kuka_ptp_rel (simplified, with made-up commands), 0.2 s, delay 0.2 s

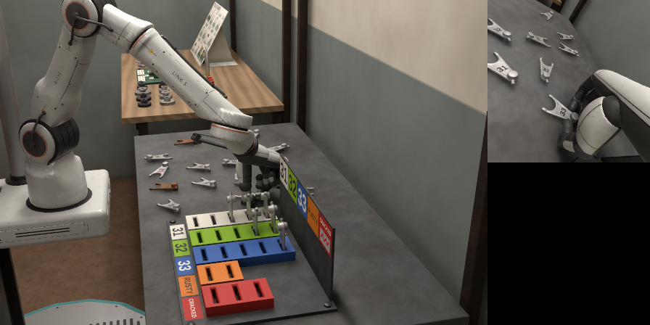R joints 31 22 109 -113 -60 85, 575 -142 -3, 2 2 -100, 69 72 3, 7, tips 24 45 154, 25 85 156, 9 62 96, -14 58 85, -30 57 77. Torso joints 391. Base. Camera 290 -1461 665, 17 91 -38, 98 -20 -2

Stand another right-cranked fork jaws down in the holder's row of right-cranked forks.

PTP_REL {A1 0.25, A2 -1.71, A3 1.02, A4 -0.30, A5 -1.28, A6 0.39}
GRIP(0.0)
SET_thumb({thumb_x 0.0, thumb_y -4.0, thumb_z 1.2})
SET_index({index_x -0.1, index_y 4.1, index_z 1.4})
SET_middle({middle_x 0.0, middle_y 1.0, middle_z -2.6})
SET_ring({ring_x 0.1, ring_y 0.2, ring_z -1.1})
SET_little({little_x -0.4, little_y 1.1, little_z -2.8})
